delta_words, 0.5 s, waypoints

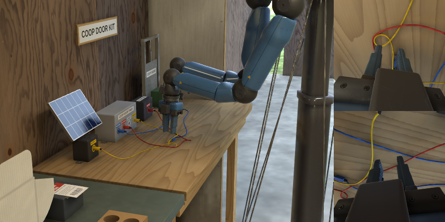R -23 642 2289, -31 95 -1, -4 0 100, 30. L 6 661 2060, -6 100 -4, -77 -2 64, 30. Base. Camera 732, 0 27 96, 100 1 0

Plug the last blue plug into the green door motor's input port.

R right 7 down 5 away 12 ccw 1 L right 2 down 22 away 35 tipaway 3 ccw 10 tipright 3 B500500500
